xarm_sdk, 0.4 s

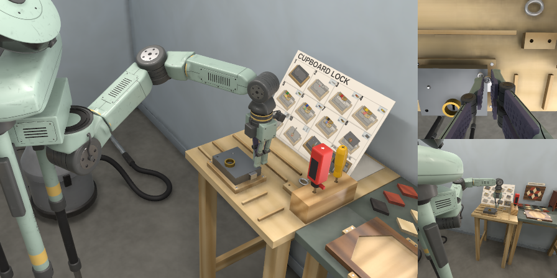R 752 31 89, 1 0 -100, 42 -91 1, 10. Base. Camera 464 -1026 932, 10 81 -58, 99 -12 0
arm.set_servo_cartesian([752.0, 31.5, 88.8, 179.5, -0.6, 25.1])
arm.set_gripper_position(71)
base.move(0.0, 0.0, 0.0)

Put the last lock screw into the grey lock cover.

arm.set_servo_cartesian([666.6, 84.3, 89.2, 179.7, -0.1, 25.1])
arm.set_gripper_position(57)
base.move(0.0, -0.1, 0.0)
